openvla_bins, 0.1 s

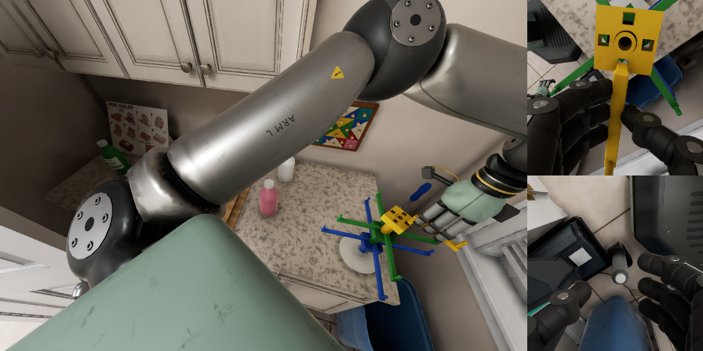R 239 962 619, 0 68 74, -71 -52 47, 40, tips 0 -30 145, 23 28 146, 0 28 146, -23 28 146. L 413 124 431, -6 70 71, 84 -35 41, 6, tips 0 13 144, 23 -10 147, 0 -10 146, -23 -11 146. Base. Head 45 48. Camera 1662, 0 -67 -74

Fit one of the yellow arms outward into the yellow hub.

128 128 128 128 128 128 81 128 128 128 128 128 128 128 128 128 128 128 128 128 128 130 128 127 127 0 128 128 128 128 128 128 128 128 128 128 128 128 128 128 128 128 128
